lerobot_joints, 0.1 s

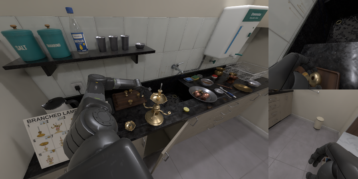R joints 87 123 -99 63 138 -69 -50, 97 -731 222, 9 32 -94, 96 -27 0, 19, tips 15 30 124, 23 64 125, 7 64 125, -10 40 66, -22 39 59. L joints 46 76 -68 79 52 -41 54, 459 588 69, 0 0 -100, -85 -53 0, 30, tips 15 -23 124, 24 -69 125, 6 -69 126, -10 -41 57, -21 -41 51. Torso joints 380. Base. Head 57 38. Camera 36 73 665, 43 66 -62, 84 -54 0
{"right_j1.pos": 87.0, "right_j2.pos": 123.3, "right_j3.pos": -98.8, "right_j4.pos": 63.1, "right_j5.pos": 137.8, "right_j6.pos": -69.0, "right_j7.pos": -49.7, "right_grip.pos": 20, "right_thumb_x.pos": 15.1, "right_thumb_y.pos": 29.8, "right_thumb_z.pos": 123.8, "right_index_x.pos": 23.2, "right_index_y.pos": 64.1, "right_index_z.pos": 125.2, "right_middle_x.pos": 6.5, "right_middle_y.pos": 64.1, "right_middle_z.pos": 125.5, "right_ring_x.pos": -10.1, "right_ring_y.pos": 40.3, "right_ring_z.pos": 65.8, "right_little_x.pos": -21.8, "right_little_y.pos": 39.4, "right_little_z.pos": 59.4, "left_j1.pos": 46.2, "left_j2.pos": 76.2, "left_j3.pos": -67.8, "left_j4.pos": 79.3, "left_j5.pos": 52.4, "left_j6.pos": -40.9, "left_j7.pos": 53.7, "left_grip.pos": 32, "left_thumb_x.pos": 15.3, "left_thumb_y.pos": -23.5, "left_thumb_z.pos": 124.3, "left_index_x.pos": 23.6, "left_index_y.pos": -68.9, "left_index_z.pos": 125.5, "left_middle_x.pos": 5.8, "left_middle_y.pos": -68.8, "left_middle_z.pos": 125.6, "left_ring_x.pos": -9.6, "left_ring_y.pos": -41.3, "left_ring_z.pos": 56.8, "left_little_x.pos": -21.5, "left_little_y.pos": -40.9, "left_little_z.pos": 51.2, "t1.pos": 380.4, "forward.pos": 0.0, "left.pos": 0.0, "turn_left.pos": 0.0, "pan.pos": 57.2, "tilt.pos": 38.0}

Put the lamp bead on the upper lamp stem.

{"right_j1.pos": 87.0, "right_j2.pos": 123.2, "right_j3.pos": -98.8, "right_j4.pos": 63.1, "right_j5.pos": 137.8, "right_j6.pos": -69.0, "right_j7.pos": -49.7, "right_grip.pos": 20, "right_thumb_x.pos": 15.2, "right_thumb_y.pos": 29.8, "right_thumb_z.pos": 123.8, "right_index_x.pos": 23.2, "right_index_y.pos": 63.3, "right_index_z.pos": 125.3, "right_middle_x.pos": 6.3, "right_middle_y.pos": 64.0, "right_middle_z.pos": 124.7, "right_ring_x.pos": -10.2, "right_ring_y.pos": 40.3, "right_ring_z.pos": 65.4, "right_little_x.pos": -21.6, "right_little_y.pos": 38.7, "right_little_z.pos": 58.7, "left_j1.pos": 49.9, "left_j2.pos": 80.2, "left_j3.pos": -64.8, "left_j4.pos": 84.2, "left_j5.pos": 57.9, "left_j6.pos": -47.2, "left_j7.pos": 49.3, "left_grip.pos": 16, "left_thumb_x.pos": 16.3, "left_thumb_y.pos": -36.4, "left_thumb_z.pos": 121.2, "left_index_x.pos": 22.7, "left_index_y.pos": -62.9, "left_index_z.pos": 124.3, "left_middle_x.pos": 6.4, "left_middle_y.pos": -62.0, "left_middle_z.pos": 122.6, "left_ring_x.pos": -10.0, "left_ring_y.pos": -41.6, "left_ring_z.pos": 56.4, "left_little_x.pos": -21.5, "left_little_y.pos": -41.9, "left_little_z.pos": 51.2, "t1.pos": 380.4, "forward.pos": 0.0, "left.pos": 0.0, "turn_left.pos": 0.0, "pan.pos": 57.2, "tilt.pos": 38.0}
